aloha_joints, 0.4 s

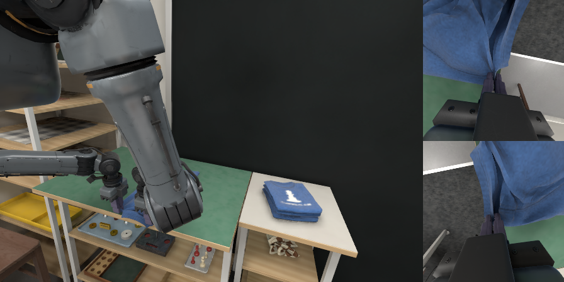R joints 12 13 -41 78 -45 -69 -7, 387 -77 16, 8 0 -100, 100 1 8, 8. L joints 4 6 -31 80 -17 -75 -42, 397 76 16, 9 0 -100, -100 1 -9, 7. Torso joints 591. Base. Camera -174 -457 571, 91 26 -33, 30 -95 7
[0.063, 0.106, -0.546, 1.402, -0.304, -1.309, -0.734, 0.07, 0.211, 0.226, -0.710, 1.365, -0.793, -1.210, -0.114, 0.08, 0.591, 0.000, 0.000, 0.000]

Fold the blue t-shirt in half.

[0.065, 0.105, -0.547, 1.395, -0.302, -1.305, -0.734, 0.07, 0.209, 0.221, -0.700, 1.365, -0.804, -1.217, -0.113, 0.08, 0.591, 0.000, 0.000, 0.000]
